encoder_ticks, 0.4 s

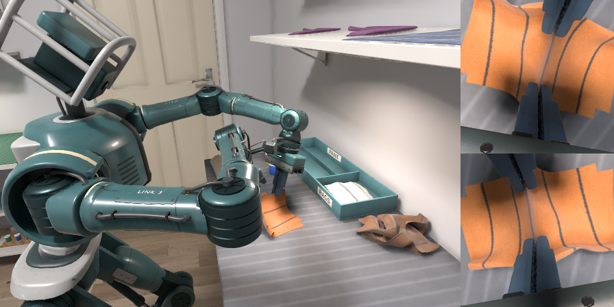R joints 93 26 -90 113 75 -80 64, 438 -15 61, 31 15 -94, 41 -91 -1, 2. L joints 99 9 -105 60 123 -88 -108, 508 16 56, -28 -14 -95, -42 91 0, 2. Torso joints 266. Base. Camera 303 -709 498, 10 92 -39, 99 -13 -7
3101,2340,1026,3329,2900,1132,2777,2,3178,2146,849,2728,3444,1048,824,2,266,0,0,2048

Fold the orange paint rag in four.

3120,2339,1047,3325,2930,1113,2769,5,3194,2147,863,2726,3448,1025,829,4,266,0,0,2048
